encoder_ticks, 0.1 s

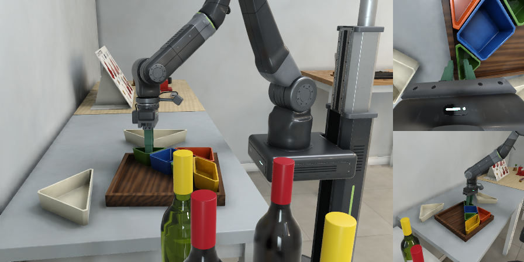R joints -21 40 89 7 49 23, 538 133 48, 1 10 -100, 12 99 10, 24. Torso joints 480. Base. Camera 533 1152 416, -12 -95 -30, -99 13 0
1813,2504,3056,2127,2606,2310,24,480,0,0,2048

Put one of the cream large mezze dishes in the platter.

1813,2494,3054,2125,2618,2312,24,480,0,0,2048
